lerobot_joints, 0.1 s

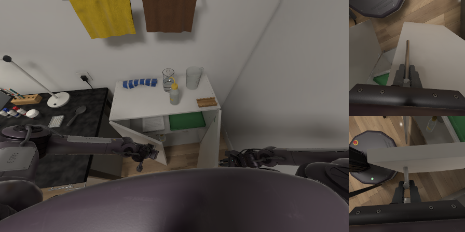R joints 54 82 -125 109 -10 -5 31, 230 -317 281, 12 33 -94, 94 -35 0, 12. L joints 62 39 -122 105 -21 -40 105, 354 103 280, 30 -17 -94, 49 87 0, 12. Torso joints 791. Base. Camera 124 -9 1039, 54 -6 -84, -11 -99 0
{"right_j1.pos": 54.3, "right_j2.pos": 81.7, "right_j3.pos": -124.6, "right_j4.pos": 108.8, "right_j5.pos": -10.2, "right_j6.pos": -5.3, "right_j7.pos": 31.2, "right_grip.pos": 11, "left_j1.pos": 62.2, "left_j2.pos": 38.9, "left_j3.pos": -122.3, "left_j4.pos": 104.7, "left_j5.pos": -21.2, "left_j6.pos": -40.1, "left_j7.pos": 105.4, "left_grip.pos": 11, "t1.pos": 790.8, "forward.pos": 0.0, "left.pos": 0.0, "turn_left.pos": 0.0}

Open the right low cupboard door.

{"right_j1.pos": 55.0, "right_j2.pos": 84.7, "right_j3.pos": -124.0, "right_j4.pos": 104.5, "right_j5.pos": -14.1, "right_j6.pos": 1.7, "right_j7.pos": 22.6, "right_grip.pos": 6, "left_j1.pos": 62.1, "left_j2.pos": 38.7, "left_j3.pos": -122.4, "left_j4.pos": 104.7, "left_j5.pos": -21.1, "left_j6.pos": -40.3, "left_j7.pos": 105.3, "left_grip.pos": 6, "t1.pos": 790.8, "forward.pos": -0.2, "left.pos": -0.1, "turn_left.pos": 0.0}
